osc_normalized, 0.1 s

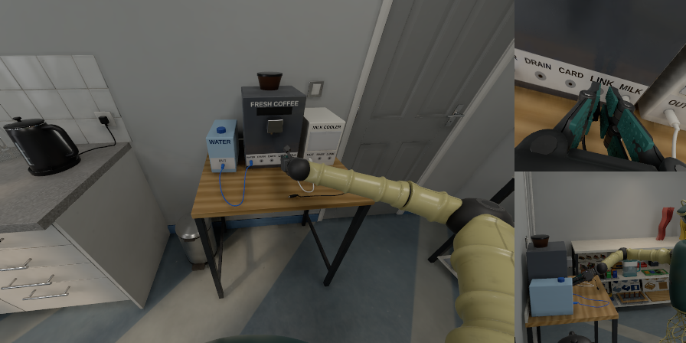R 885 -135 77, 91 8 -40, 9 -100 0, 12. Camera 138 -1 535, 82 0 -57, 1 -100 0

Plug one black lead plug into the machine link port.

[0.017, 0.002, 0.000, 0.002, 0.000, -0.045, 1.00]
